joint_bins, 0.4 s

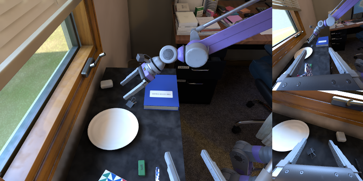R joints -26 40 115 29 36 137, 613 238 74, 51 61 -61, 77 -64 0, 80. L joints 74 17 136 83 115 72, 234 426 205, 72 -66 -23, -69 -71 -14, 80. Torso joints 234. Camera 171 661 632, 49 -55 -68, -77 -63 -5

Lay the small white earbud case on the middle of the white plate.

147 166 95 156 136 96 255 128 128 128 128 128 128 255 128
